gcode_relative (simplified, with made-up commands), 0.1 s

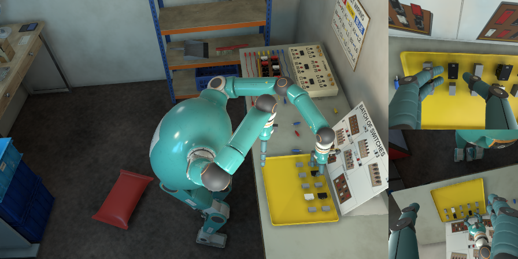R 319 -190 1153, 0 0 -100, 0 100 0, 126, tips 0 -75 146, 12 74 147, -12 74 147. L 565 -73 874, 0 -1 -100, 18 -98 0, 35, tips 0 27 146, 12 -26 146, -12 -26 147. Base. Camera 315 -1017 2188, -20 64 -74, 98 17 -12

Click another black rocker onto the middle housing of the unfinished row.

T2 G91 G1 X0.0 Y-0.1 Z-3.9 A0.0 B0.0 C0.0 S35.2
